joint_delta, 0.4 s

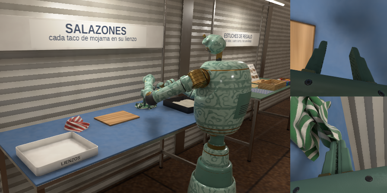R joints 46 -4 -23 70 156 64 97, 707 -77 149, 84 9 -53, 53 1 85, 2. L joints 58 30 -50 91 104 -134 3, 516 203 120, 7 1 -100, -100 0 -7, 41. Torso joints 403. Base. Camera -795 1474 643, 70 -67 -24, -69 -73 2

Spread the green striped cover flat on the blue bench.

R531512476596476647460498 L462529532605445507494504 B500500500
